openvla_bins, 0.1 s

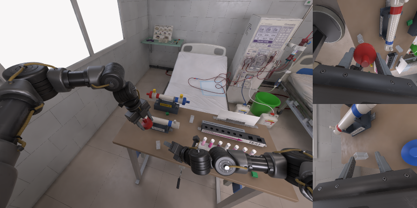R 75 224 654, -44 2 90, 77 52 36, 54. L -49 98 615, 36 69 63, 62 -68 39, 55. Base. Camera 681, 0 -75 -66

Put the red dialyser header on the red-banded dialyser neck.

124 116 140 117 135 159 126 121 113 128 110 109 95 114 128 128 128
